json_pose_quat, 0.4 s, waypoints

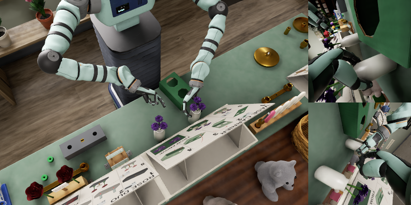R 537 -138 990, 84 -20 -50, 24 97 0, 0, tips 28 65 79, 24 93 102, 5 34 54. L 627 30 941, 84 -4 -55, 5 100 0, 45, tips 13 -9 104, 18 -67 105, 3 -67 105. Base. Camera 969 -357 1962, -42 22 -88, 50 87 -2
{"right": {"position": [0.537, -0.138, 0.990], "rotation": [0.496, 0.103, 0.860, -0.060], "gripper": 0.000, "thumb": [0.028, 0.065, 0.079], "index": [0.024, 0.093, 0.102], "middle": [0.005, 0.034, 0.054]}, "left": {"position": [0.627, 0.030, 0.941], "rotation": [0.477, 0.022, 0.879, -0.011], "gripper": 0.045, "thumb": [0.013, -0.009, 0.104], "index": [0.018, -0.067, 0.105], "middle": [0.003, -0.067, 0.105]}, "base": [0.000, 0.000, 0.000]}

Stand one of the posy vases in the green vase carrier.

{"right": {"position": [0.537, -0.138, 0.991], "thumb": [0.028, 0.065, 0.080], "index": [0.023, 0.092, 0.103]}, "left": {"position": [0.627, 0.030, 0.966], "rotation": [0.476, 0.022, 0.879, -0.010], "gripper": 0.029, "thumb": [0.015, -0.040, 0.097], "index": [0.017, -0.047, 0.101], "middle": [0.003, -0.055, 0.103]}, "base": [0.000, 0.001, 0.000]}
